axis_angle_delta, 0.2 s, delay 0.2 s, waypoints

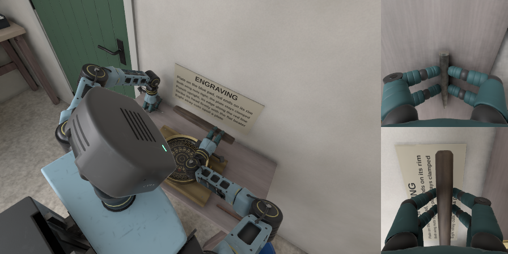R 555 39 149, 98 18 0, 0 0 -100, 18, tips 18 -16 130, 19 18 130, -19 18 131, -19 -16 131. L 513 457 -7, 0 0 -100, 97 25 1, 9, tips 19 12 109, 19 -13 109, -19 -13 109, -19 13 109. Base. Camera 20 -158 855, 52 34 -79, 68 -72 13

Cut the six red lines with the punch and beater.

right position: 0.0 0.0 0.1; rotation: 0.29 -0.82 0.49 0.2; gripper: 0.3; thumb: 0.0 2.9 -1.5; index: 0.0 -4.5 -3.5; middle: 0.0 -4.5 -3.6; ring: 0.0 4.3 -3.2
left position: 0.0 0.0 -0.1; rotation: -0.56 0.50 -0.66 0.9; gripper: 0.0; thumb: 0.0 -1.5 -1.4; index: 0.0 2.2 -2.2; middle: 0.0 2.1 -2.1; ring: 0.0 -2.1 -2.2
base: 0.0 0.0 0.0
